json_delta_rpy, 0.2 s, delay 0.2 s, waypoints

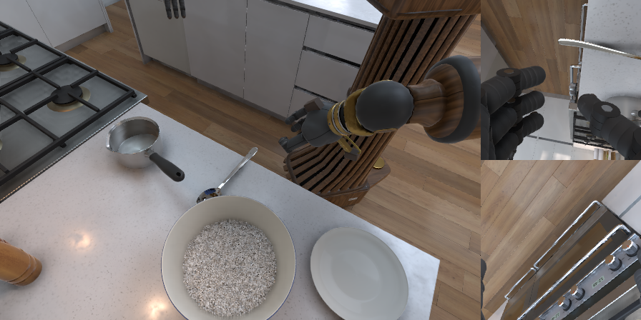R 699 -236 194, 0 0 -100, 0 100 0, 126, tips 0 -75 145, 23 74 147, 0 74 147, -23 74 147. L 478 402 157, 30 -56 -78, 78 61 -14, 28, tips 0 24 144, 23 -22 146, 0 -22 146, -23 -22 146. Camera 684 787 598, -14 -60 -79, -98 20 2

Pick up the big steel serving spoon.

{"right": {"position": {"x": 0.1, "y": -0.5, "z": 0.4}}, "left": {"position": {"x": 5.2, "y": -8.7, "z": -14.1}, "rotation": {"roll": -5.6, "pitch": 5.1, "yaw": 10.7}, "grip": 0.23, "thumb": {"thumb_x": 0.0, "thumb_y": 0.4, "thumb_z": 0.0}, "index": {"index_x": 0.0, "index_y": -0.4, "index_z": 0.1}, "middle": {"middle_x": 0.0, "middle_y": -0.4, "middle_z": 0.1}, "ring": {"ring_x": 0.0, "ring_y": -0.4, "ring_z": 0.1}}}
